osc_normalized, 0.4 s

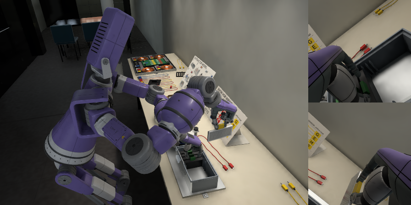R 539 -318 368, 0 0 -100, 99 15 0, 12, tips 15 27 124, 15 63 125, 7 45 63, -10 43 56. L 480 -178 91, 0 0 -100, -100 0 0, 25, tips 15 -19 124, 15 -76 125, 6 -44 74, -10 -41 65. Base. Camera 188 -968 883, 12 86 -49, 98 -18 -6

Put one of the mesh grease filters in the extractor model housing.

[0.000, 0.000, 0.000, 0.000, 0.000, 0.000, 1.00, 0.000, 0.000, 0.000, 0.000, 0.000, 0.000, 0.000, 0.000, 0.000, 0.000, 0.000, 0.000, 0.055, 0.427, 0.257, 0.009, 0.003, -0.034, 0.49, 0.000, 0.000, 0.000, 0.000, 0.000, 0.000, 0.000, 0.000, 0.000, 0.000, 0.000, 0.000, -0.001, -0.002, -0.001]
